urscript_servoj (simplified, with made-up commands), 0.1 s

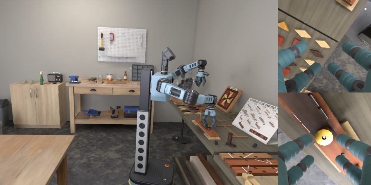R joints 81 42 -94 101 -99 82 -101, 466 -155 82, 0 0 -100, 95 -33 0, 33, tips 19 -25 131, 19 25 131, -19 25 131, -19 -25 131. L joints 121 63 -92 113 114 -107 100, 394 250 347, 0 -1 -100, -69 -73 0, 48, tips 19 32 131, 19 -32 131, -19 -13 131, -19 13 131. Torso joints 680. Base. Camera 236 -1767 660, -22 95 -21, 97 23 4
right: servoj([1.4133, 0.7372, -1.6351, 1.7657, -1.7209, 1.4312, -1.7654])
right: rq_move(179)
right: set_thumb([0.019, -0.025, 0.131])
right: set_index([0.019, 0.025, 0.131])
right: set_middle([-0.019, 0.025, 0.131])
right: set_ring([-0.019, -0.025, 0.131])
left: servoj([2.1198, 1.0947, -1.6109, 1.9712, 1.9889, -1.8705, 1.7519])
left: rq_move(146)
left: set_thumb([0.019, 0.032, 0.131])
left: set_index([0.019, -0.032, 0.131])
left: set_middle([-0.019, -0.013, 0.131])
left: set_ring([-0.019, 0.013, 0.131])
set_torso([0.680])
set_base([0.000, 0.000, 0.0000])

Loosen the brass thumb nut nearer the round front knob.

right: servoj([1.3973, 0.7368, -1.6427, 1.7606, -1.7340, 1.4140, -1.7657])
left: rq_move(145)
left: set_ring([-0.019, 0.013, 0.130])
set_base([0.000, 0.000, 0.0004])
